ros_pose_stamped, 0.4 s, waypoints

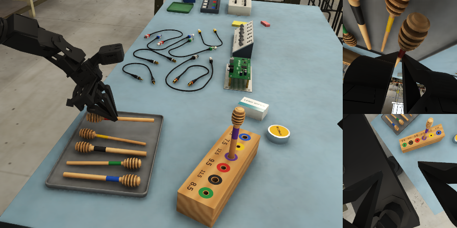R 271 -291 296, 9 53 -85, 96 -27 -7, 66. L 494 115 53, 16 -56 -82, 94 34 -5, 8. Camera -79 -179 488, 80 22 -56, 29 -96 4
right_pose: {position: {x: 0.2706, y: -0.2908, z: 0.2960}, orientation: {x: -0.773, y: -0.571, z: -0.201, w: 0.192}}
right_gripper: {position: 0.0660}
left_pose: {position: {x: 0.4943, y: 0.1154, z: 0.0530}, orientation: {x: 0.543, y: 0.783, z: -0.194, w: 0.234}}
left_gripper: {position: 0.0077}

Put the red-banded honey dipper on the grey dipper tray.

right_pose: {position: {x: 0.2706, y: -0.2910, z: 0.2958}, orientation: {x: -0.773, y: -0.570, z: -0.202, w: 0.193}}
left_pose: {position: {x: 0.4978, y: 0.1232, z: 0.0252}, orientation: {x: 0.605, y: 0.739, z: -0.189, w: 0.230}}
left_gripper: {position: 0.0000}
